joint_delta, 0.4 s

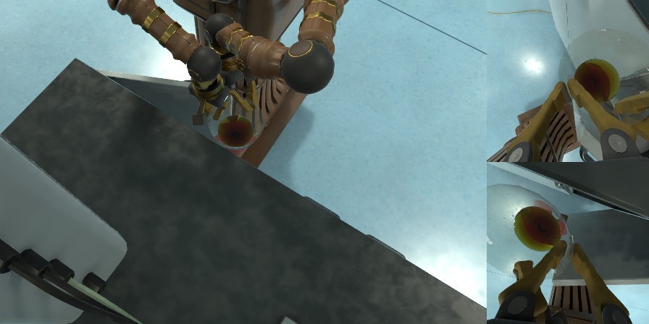R joints 104 -13 69 81 -70 -67 -96, 369 149 352, -5 5 -100, 6 -100 -5, 6. L joints 107 23 56 139 81 98 15, 299 214 349, 21 56 -80, 97 -20 11, 2. Torso joints 270. Camera 769 454 1271, -33 -17 -93, -54 84 4

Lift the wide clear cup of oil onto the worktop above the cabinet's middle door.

R546526532511525463481494 L584489534497594492483498
